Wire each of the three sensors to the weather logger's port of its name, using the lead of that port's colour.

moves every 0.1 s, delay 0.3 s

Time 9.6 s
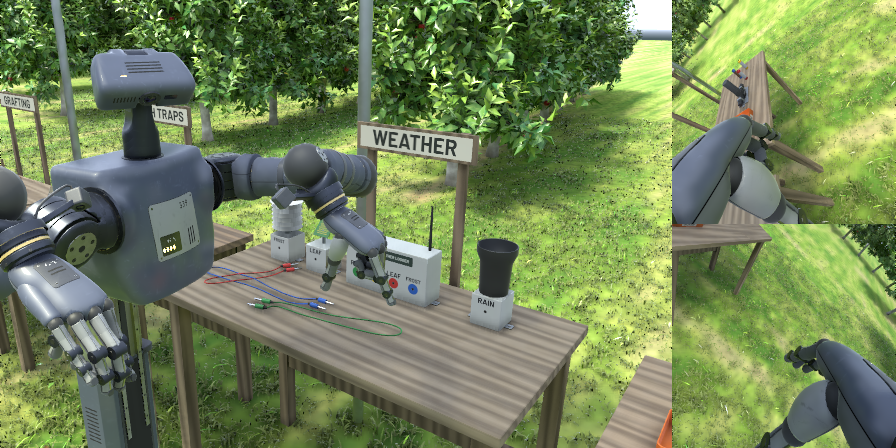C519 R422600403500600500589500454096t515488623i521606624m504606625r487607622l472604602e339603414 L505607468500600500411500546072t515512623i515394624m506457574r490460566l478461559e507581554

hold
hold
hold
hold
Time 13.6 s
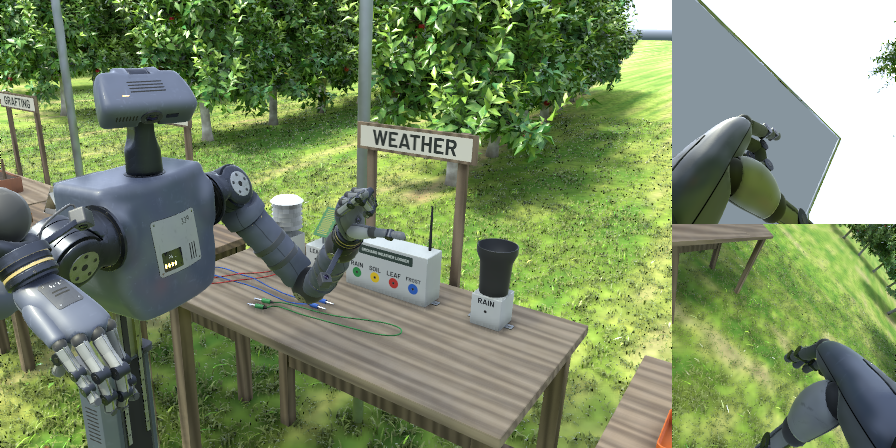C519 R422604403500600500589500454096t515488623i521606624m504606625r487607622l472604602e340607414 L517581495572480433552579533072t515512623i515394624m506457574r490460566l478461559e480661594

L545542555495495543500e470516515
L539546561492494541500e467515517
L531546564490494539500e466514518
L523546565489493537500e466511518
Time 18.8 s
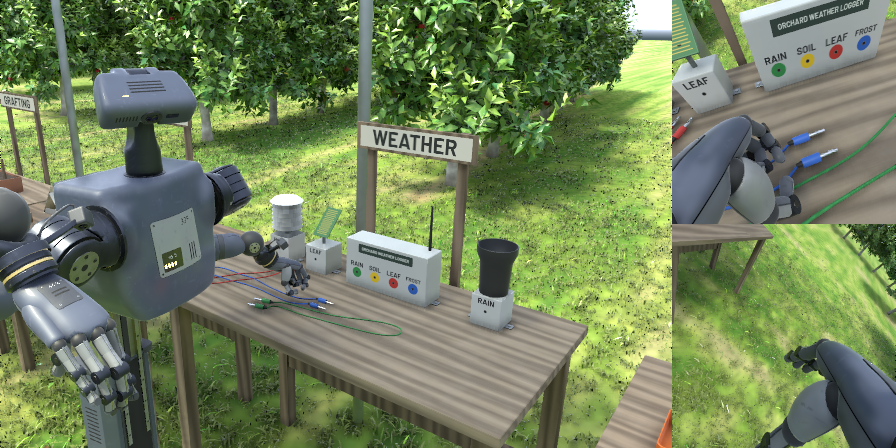C519 R422604403500600500589500454096t515488623i521606624m504606625r487607622l472604602e340607414 L471693650533591476442500419006t517470605i519441606m506457573r490459565l479461559e367643608

L516512495t500502500i499495500e509505512
L517514494e511507511
L511514495e508505508
L505512497e504501505
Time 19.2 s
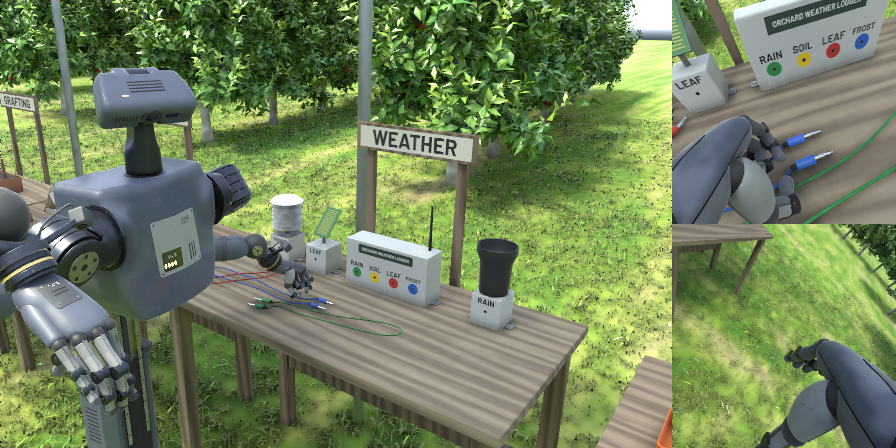C519 R422604403500600500589500454096t515488623i521606624m504606625r487607622l472604602e340607414 L475696649533591476442500419010t517472606i518435607m506457574r490460566l479461560e370644612

L500508498e501498503
L497506497e498496502
L496508496e498497501
L497510496e499498501
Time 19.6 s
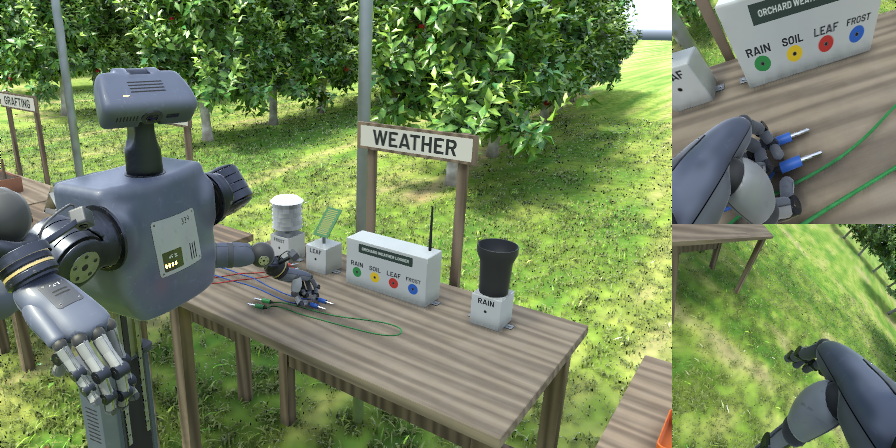C519 R422604403500600500589500454096t515488623i521606624m504606625r487607622l472604602e340607414 L478701647533591476442500419012t517472606i517434607m506457574r490460566l479461560e372645614

L498507498e500499500
hold
hold
L500500500
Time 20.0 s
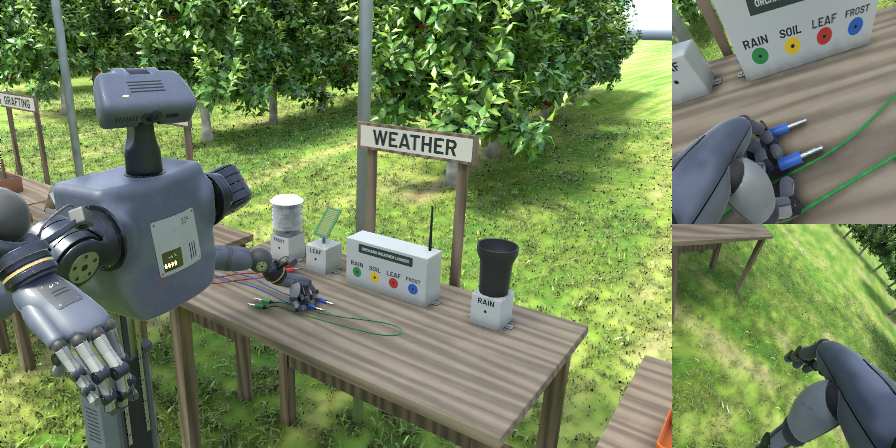C519 R422604403500600500589500454096t515488623i521606624m504606625r487607622l472604602e340607414 L477705646533591476442500419012t517472606i517433607m506457574r490460566l479461560e371644614

hold
L500502500
L500503500e500497505
Lt500501501e500497506
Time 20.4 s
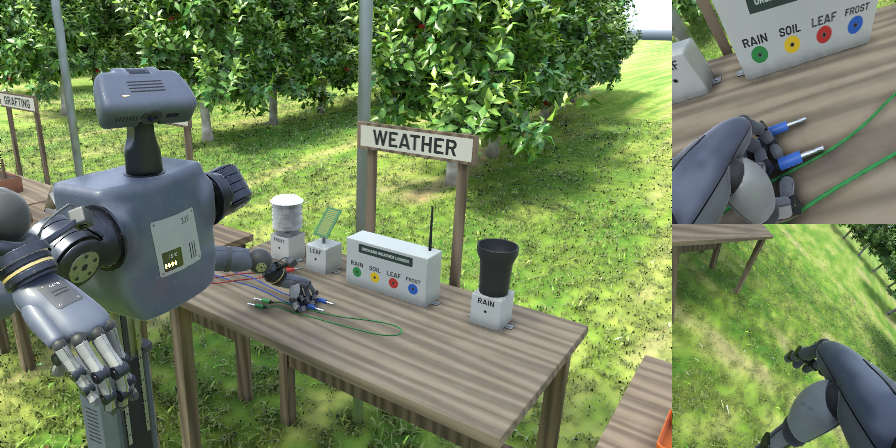C519 R422604403500600500589500454096t515488623i521606624m504606625r487607622l472604602e340607414 L477705646533591476442500419012t517472606i517433607m506457574r490460566l479461560e371644614

L500503501500500501500
hold
Li500500501
hold
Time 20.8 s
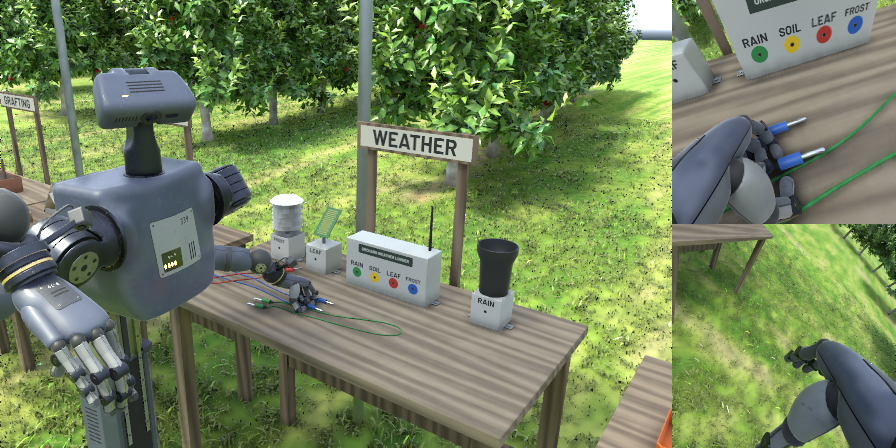C519 R422604403500600500589500454096t515488623i521606624m504606625r487607622l472604602e340607414 L477705646533591476442500419012t518472606i517434607m506457574r490460566l479461560e371643616

L500502500t500497501i500503501
Lt499496501i500504501
Lt500496500i501505500e500497504
Lt500497500i501505500
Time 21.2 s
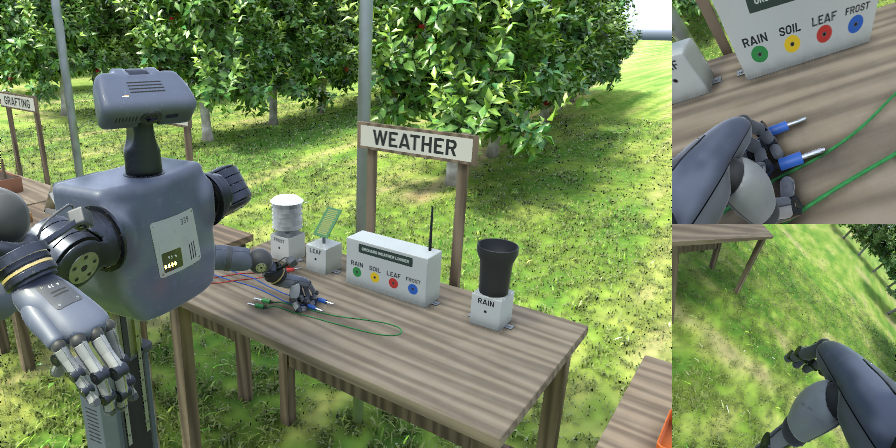C519 R422604403500600500589500454096t515488623i521606624m504606625r487607622l472604602e340607414 L477705646533591476442500419011t518472606i518434608m506457574r490460566l479461560e371643616

Li501505500
Lt499498500i500505500
Lt499497500i500505500
Lt499498500i499499500
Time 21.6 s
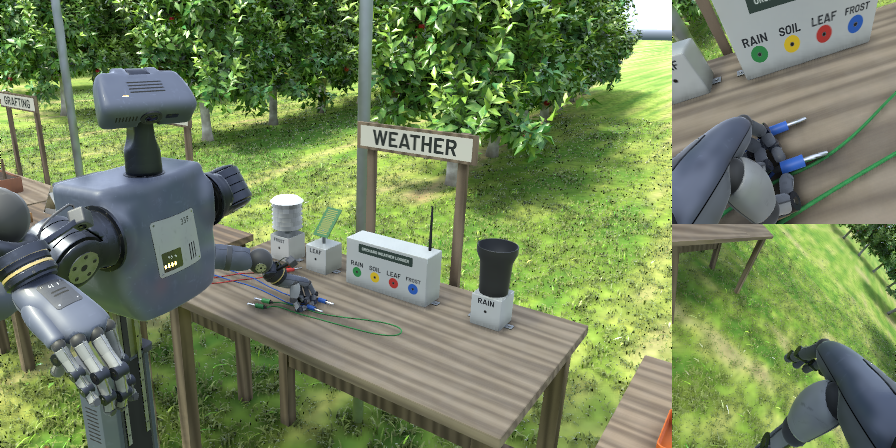C519 R422604403500600500589500454096t515488623i521606624m504606625r487607622l472604602e340607414 L477705646533591476442500419005t518468606i519440608m506457574r490460566l479461560e371642617

Lt500497499i501504498m500500499r500500499l500500499
Lt500494497i501507496m500500497r500500497l500500497
Lt501491496i502510495
Lm500500497r500500497l501499497
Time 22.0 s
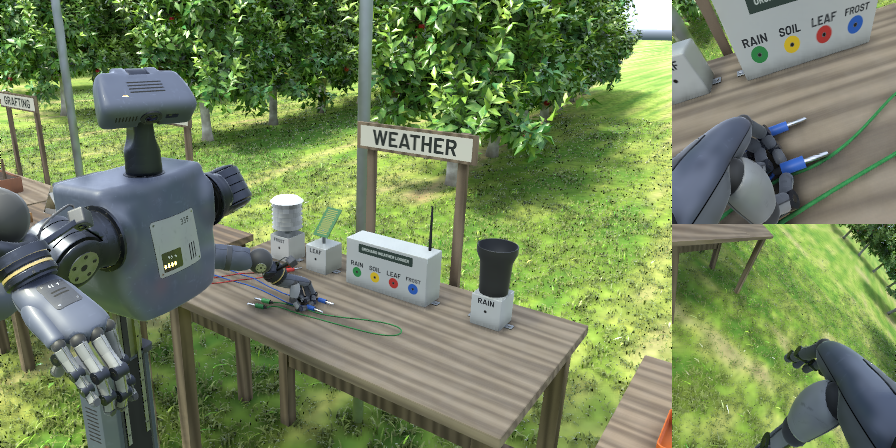C519 R422604403500600500589500454096t515488623i521606624m504606625r487607622l472604602e340607414 L477705646533591476442500419003t518467606i518441608m506457574r490460566l479461560e371642617

Lm500500497r500500497
Li501508496m500500497r500500497l501499498
Lm500500497r500500497l500500498
Lm500500497r500500497l500500498
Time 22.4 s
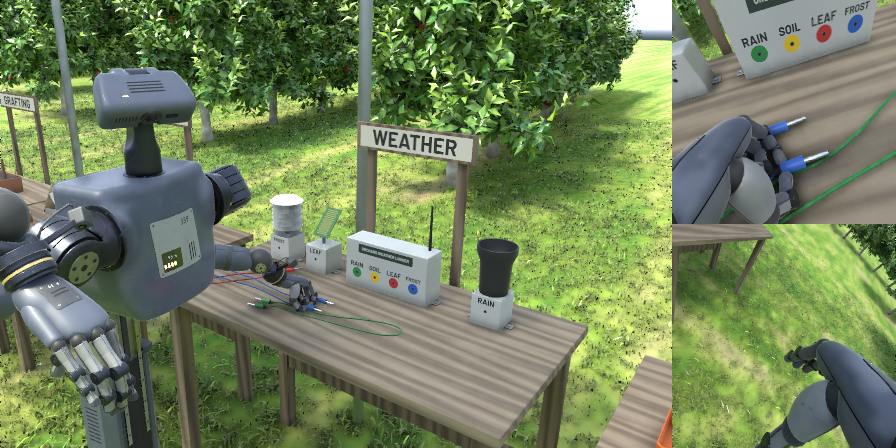C519 R422604403500600500589500454096t515488623i521606624m504606625r487607622l472604602e340607414 L477705646533591476442500419002t518466606i519443607m506457570r490460562l479460556e371642617

L501500501
L502492500500499500500m500500497r500499498l500499498e499495505
L505482499500497500500
L511475498499493500500t500494497i501506497m500499498r499499498l500499498
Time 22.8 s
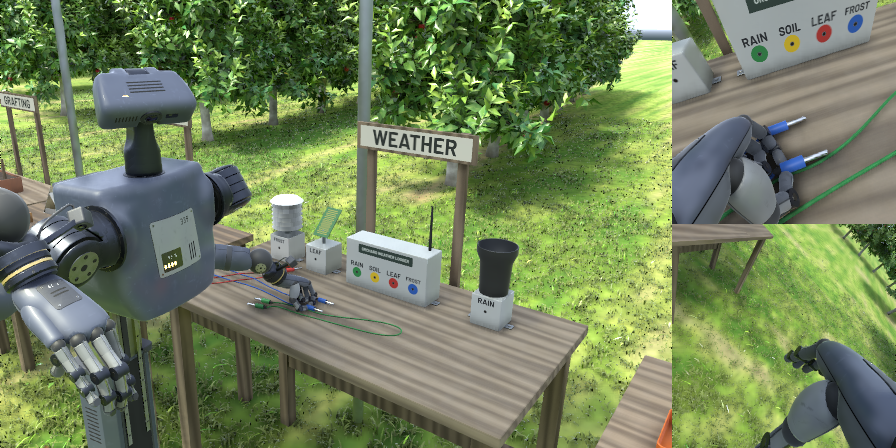C519 R422604403500600500589500454096t515488623i521606624m504606625r487607622l472604602e340607414 L477705646533591476442500419002t518466606i519443607m506457566r491460559l479460553e371642617

L518472496499488500500t500496498i501504499r499499499e513517497
L524471495499484501500r499498499e522523502
L527472495499482501500i501505498e531530502
L527475496500481500500t500495497i501507497e539535499
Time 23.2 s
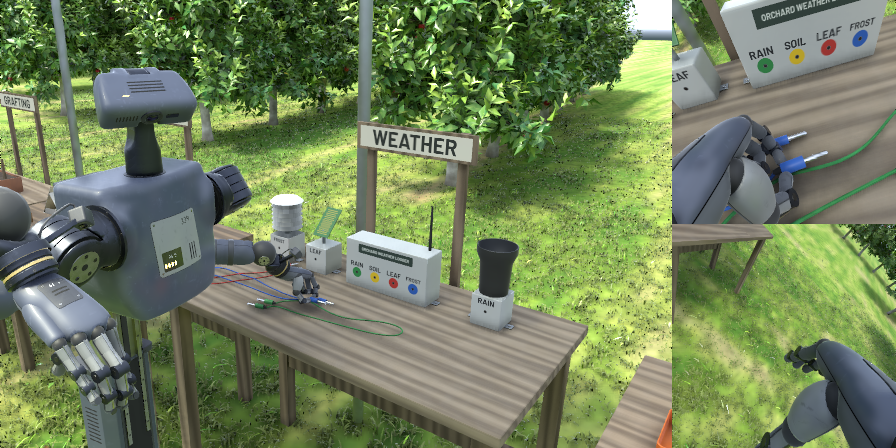C519 R422604403500600500589500454096t515488623i521606624m504606625r487607622l472604602e340607414 L481695645535591479450499413002t518466606i518443608m506456564r490459557l478459551e373645617

L527479496500481500500t500494497e544531504
L526483495499482501500t500493496i501508496m500499499e548528506
L526487495499482501500t501492496i502509496e552526502
L527491495499481500500i502508496e554525497
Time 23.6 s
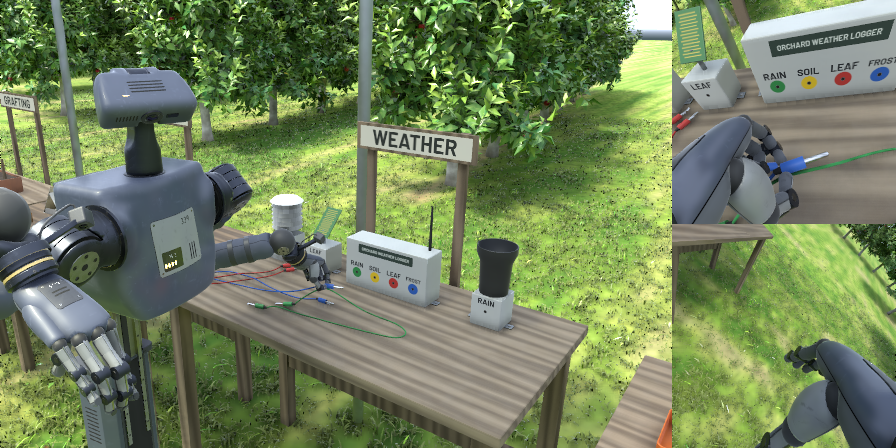C519 R422604403500600500589500454096t515488623i521606624m504606625r487607622l472604602e340607414 L493684644539591489476498403002t518466607i519443608m506456564r490457556l478459551e389658619

L527494495499481500500t501493497i501507497e555521494
L527497495499482500500t501494497i500506497e554517492
L527499495499482500500t501496498i500505498e552513490
L526501495499481500500m500501501l500500501e550509488
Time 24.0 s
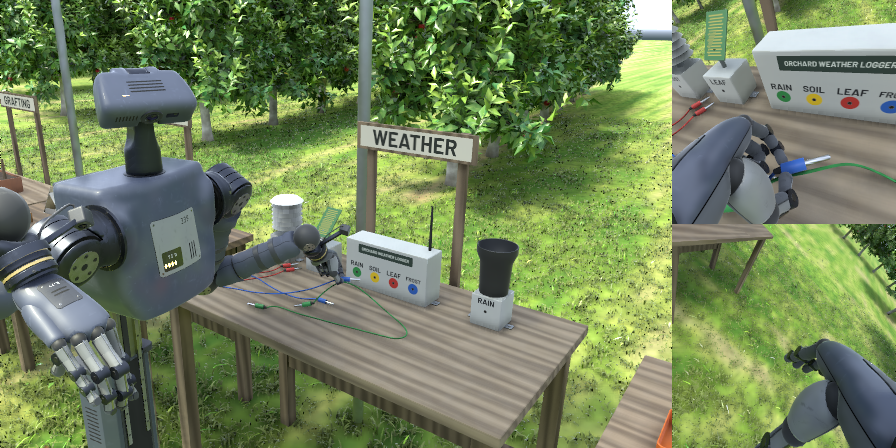C519 R422604403500600500589500454096t515488623i521606624m504606625r487607622l472604602e340607414 L505680642541591498504496400002t517466607i520443608m506455563r490457556l478459551e412668618

L526502495499481500500e548506485
L527504495499482500500r500500501e547506474
L527507495499482500500e547506462
L527510494499482500500e544502460
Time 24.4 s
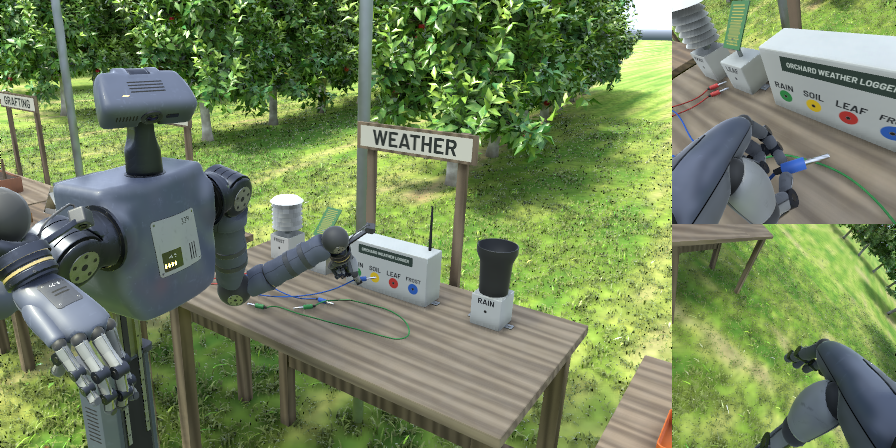C519 R422604403500600500589500454096t515488623i521606624m504606625r487607622l472604602e340607414 L516680641541591509532495405002t518467607i519443609m506456563r490457557l478458551e433673613

L527511494499482500500e541497468
L527513495500481499500e539493473
L527516496500481499500
L528518498499483499500e537487480
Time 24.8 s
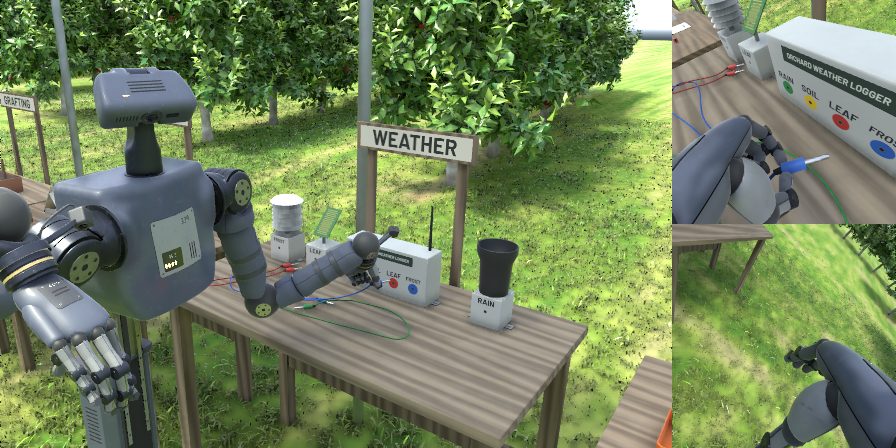C519 R422604403500600500589500454096t515488623i521606624m504606625r487607622l472604602e340607414 L528683639537591518556493418002t518467607i519443609m506456564r490457557l478458552e453673598

L527518502499485499500t500495498i501506497m500500501e537484480
L523516506499489499500e529485487
L517512508500494500500t501494497i501507496m500499500r500500499
L508506507t501493497m500499499l500500499
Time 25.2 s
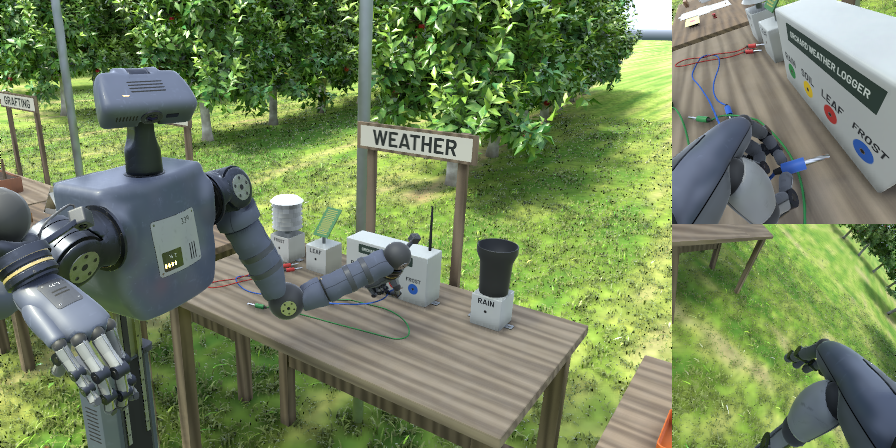C519 R422604403500600500589500454096t515488623i521606624m504606625r487607622l472604602e340607414 L540691639532591526576492435002t518467607i519443609m506456564r490457557l478458552e469668589

L502501504t501494497
Lt501496498i501505498
Ll501500500
L499500498m500501501l501500501
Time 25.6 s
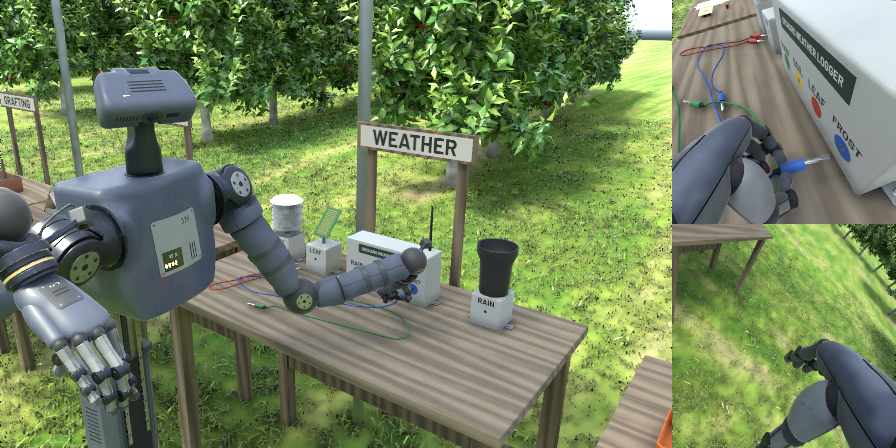C519 R422604403500600500589500454096t515488623i521606624m504606625r487607622l472604602e340607414 L544694641531591528579492439003t517467607i519443608m506455564r490457557l478458551e475665589

L493501491500501500500i500505497
L486501484500503500500
L483502480501508500500
L482503479502514501500
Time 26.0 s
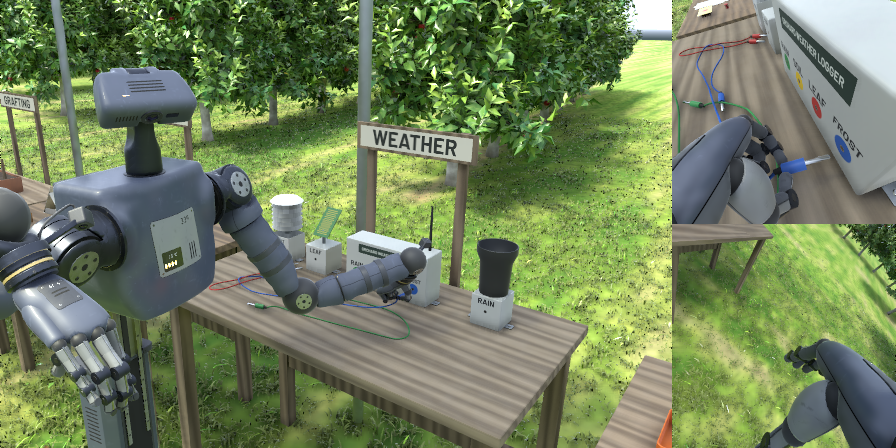C519 R422604403500600500589500454096t515488623i521606624m504606625r487607622l472604602e340607414 L543694640531591528579492439002t518467607i519443609m506456564r490457557l478458552e473666588

L485504484502517502500
L490505489502518502500
L493507492502518502500
L494509493503517502500
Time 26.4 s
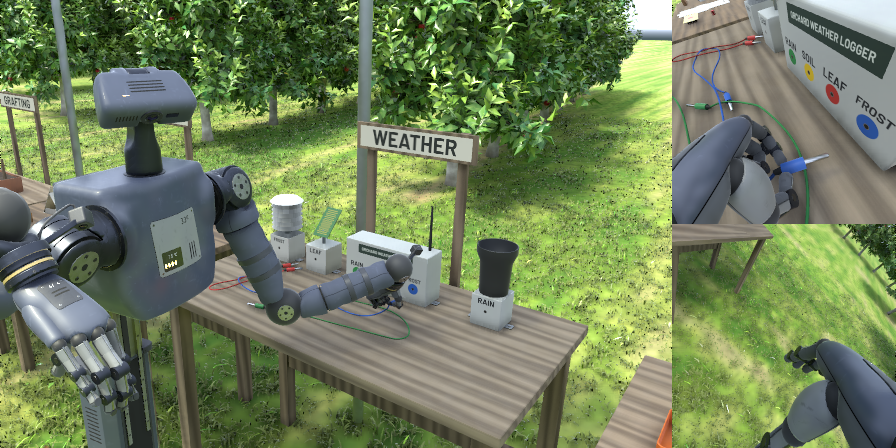C519 R422604403500600500589500454096t515488623i521606624m504606625r487607622l472604602e340607414 L536695631534591524567494426002t518467607i518443608m506456564r490457557l478458552e461672584

L494511494502515502500t500495498
L495513495501512501500e479505509
L497514498501508500500
L499514500501504500500
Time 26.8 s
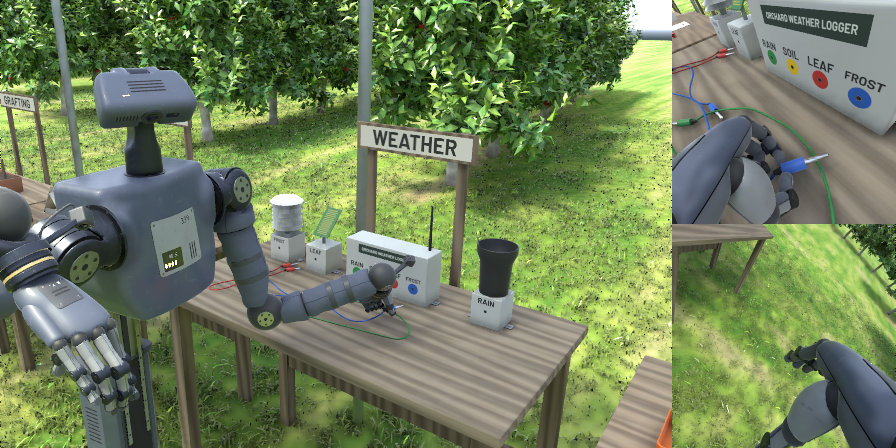C519 R422604403500600500589500454096t515488623i521606624m504606625r487607622l472604602e340607414 L534699628537591518546499411002t518467607i518443608m506456564r490457557l478458552e450675586

L500509500
L500503500
hold
hold
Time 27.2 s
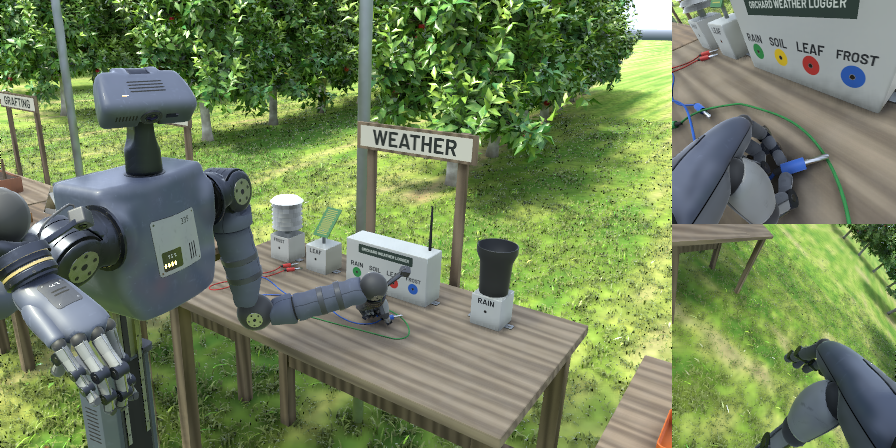C519 R422604403500600500589500454096t515488623i521606624m504606625r487607622l472604602e340607414 L533704627538591516539500408002t517467607i518443608m506456564r490457557l478458552e445676588

L500500500t500496498i501504498
Lt500499499i500501499
Lt500501500i500499500
Lt500503500i500498500
Lt500504501i500497500
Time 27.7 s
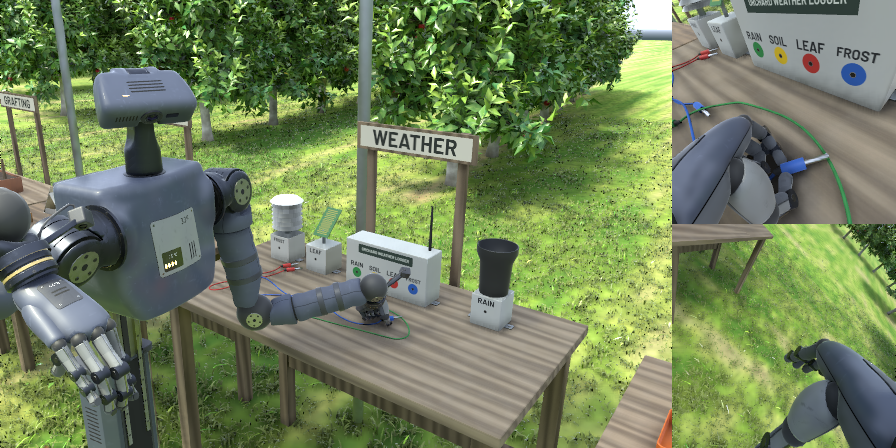C519 R422604403500600500589500454096t515488623i521606624m504606625r487607622l472604602e340607414 L533704627538591516539500408003t517467607i518442609m506456564r490457557l478458552e445676588

Lt500505500i499496499
Lt500505499i499493499m500501504r500500503l500500502
Lt500504499m500500506r500500504l501502505
Lt500501500m500500506r500501503l500501504
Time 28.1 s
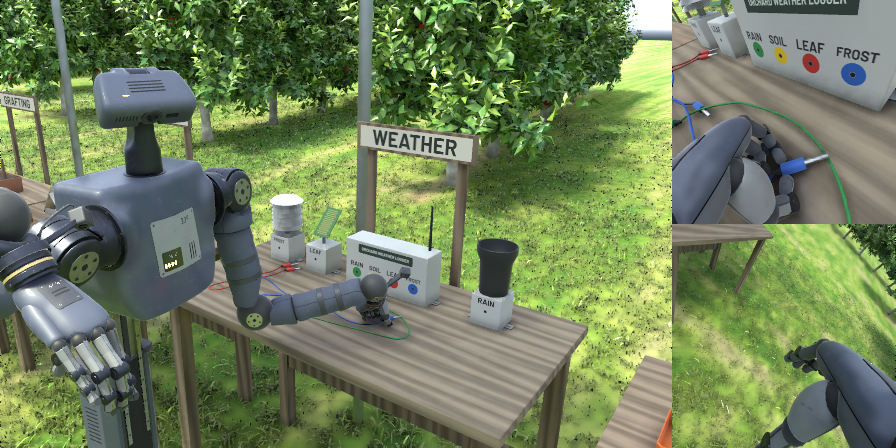C519 R422604403500600500589500454096t515488623i521606624m504606625r487607622l472604602e340607414 L533704627538591516539500408009t517471607i518439608m506456564r490457557l478458552e445676588

Lt500499500m500500505r500503504
Lm500500504r500502504l500500502
Lr500501504
Ll500500502
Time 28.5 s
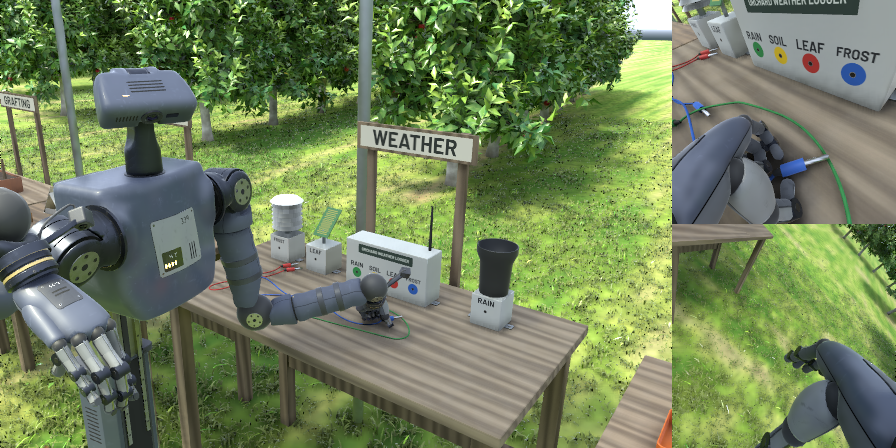C519 R422604403500600500589500454096t515488623i521606624m504606625r487607622l472604602e340607414 L533704627538591516539500408014t517474606i517433608m506456571r490459561l478460556e445676588

Lr500500502
L500499500l501500501
L500492500
L499484499l501501501
L495480494500497500500
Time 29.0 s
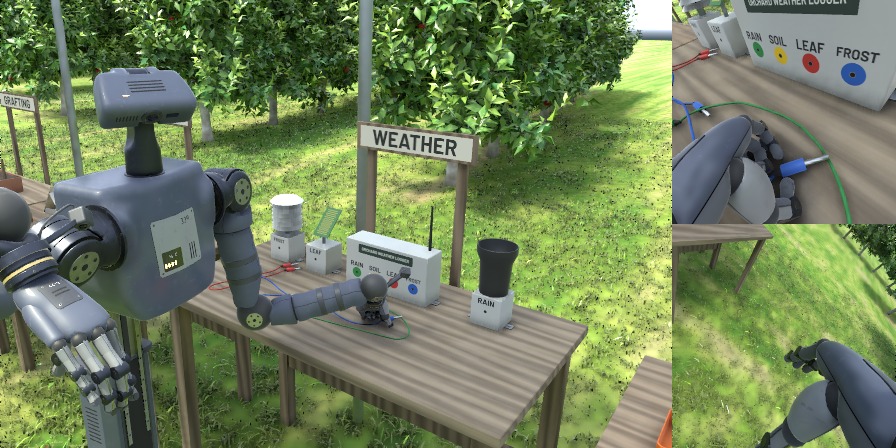C519 R422604403500600500589500454096t515488623i521606624m504606625r487607622l472604602e340607414 L533704627538591516539500408013t517473606i517433608m506456574r490460566l478460559e445676588

L491481489500494500500
L490485488500494501500
L492490489500495501500
L496495493500497500500
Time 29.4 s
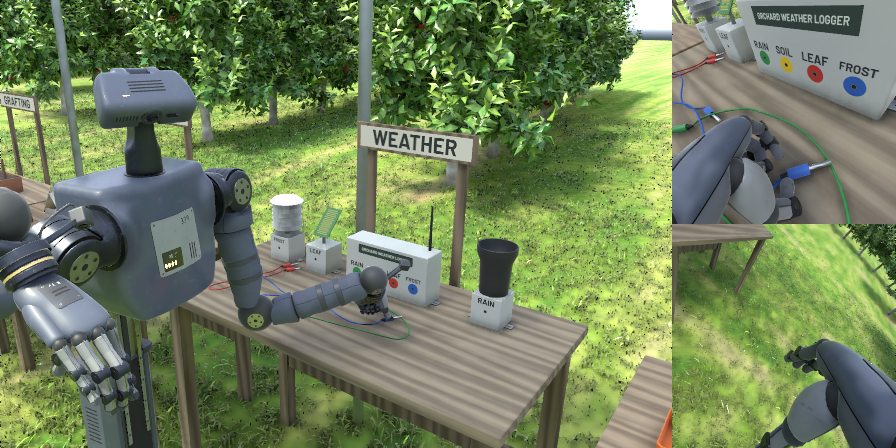C519 R422604403500600500589500454096t515488623i521606624m504606625r487607622l472604602e340607414 L531697625537591517543500410013t517473606i517433608m506456574r490460566l479461560e446676586

hold
hold
hold
L503504504500503500500
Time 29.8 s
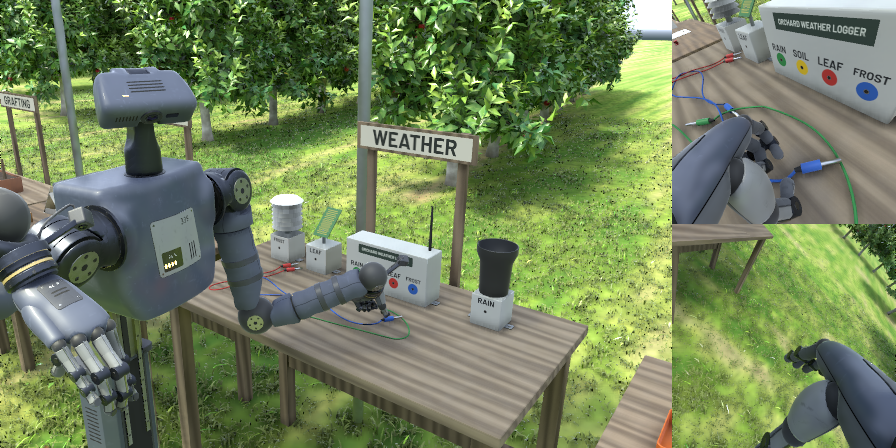C519 R422604403500600500589500454096t515488623i521606624m504606625r487607622l472604602e340607414 L529694622536591519547500412013t517473606i517433608m506456574r490460566l479461560e447676583

L508509508500506500500
L511512512500509500500
L512513513500510500500e497500517
L508514509500507500500
L504514505500504500500
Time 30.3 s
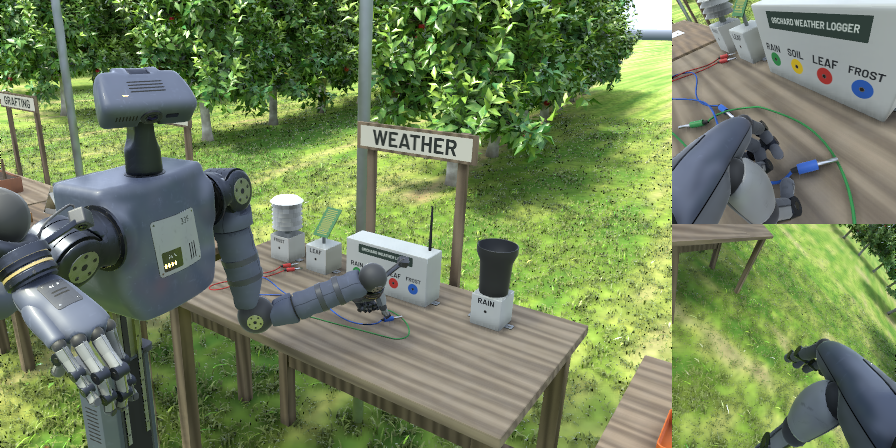C519 R422604403500600500589500454096t515488623i521606624m504606625r487607622l472604602e340607414 L531697624537591517542500409013t517473606i517433608m506456574r490460566l479461560e446676586

L501513501e496501506
L500512500e496500508
L500508500e498500505
hold
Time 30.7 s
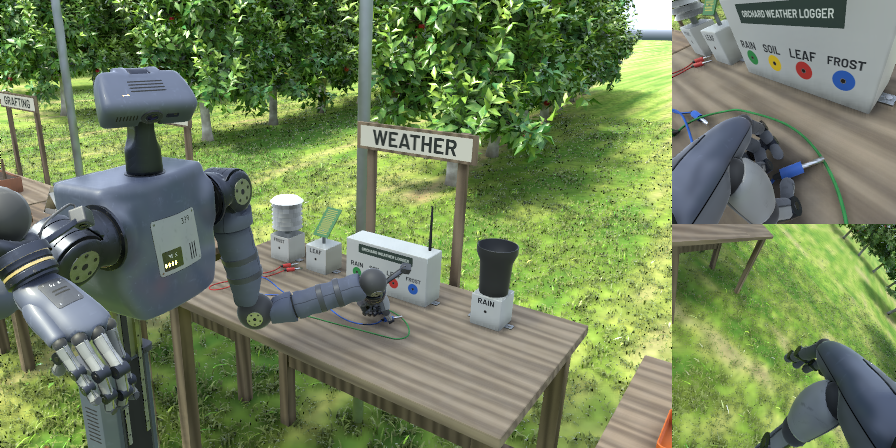C519 R422604403500600500589500454096t515488623i521606624m504606625r487607622l472604602e340607414 L534703627538591514533500406013t517473606i517433608m506456574r490460566l479461560e445676590

hold
Lt500500501
Lt500496501i500504501
Le500500504
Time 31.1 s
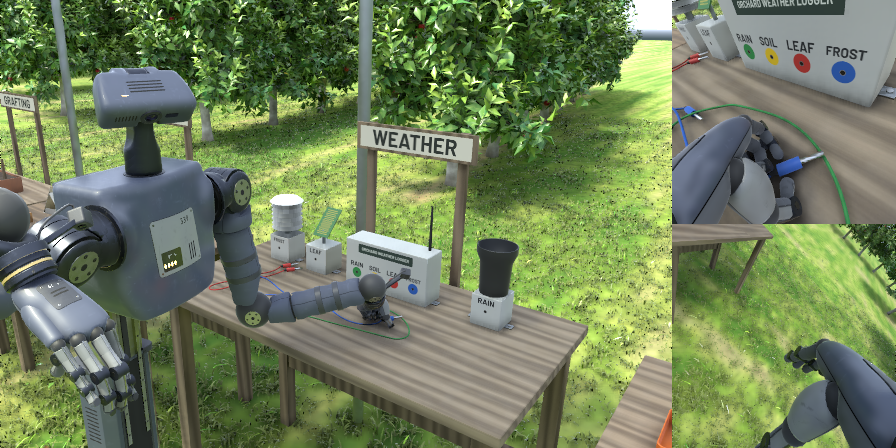C519 R422604403500600500589500454096t515488623i521606624m504606625r487607622l472604602e340607414 L534705627539591514533500406013t517473606i517433607m506456574r490460566l479461560e444676592

Lt500496500i501505500
Lt500497500i501505500
Li501505500e500499504
Lt499498500i500505500
Lt499498500i500505500
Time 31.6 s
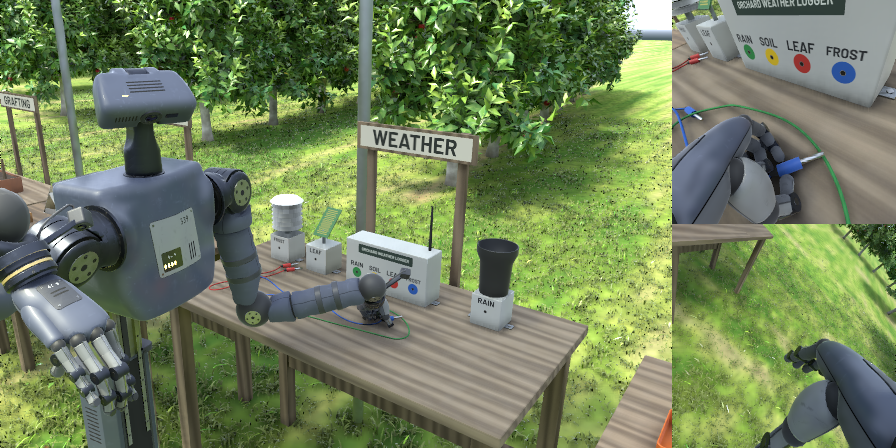C519 R422604403500600500589500454096t515488623i521606624m504606625r487607622l472604602e340607414 L534705627538591514533500406006t518469606i518438608m506456574r490460566l479461560e444676593

Lt500500499i500501499
L500502500t500497498i501504498m500500498r500499498l500500498
Lt500493496i501506496m500500497r500500497
Li501507496m500500497r500500497l501500497
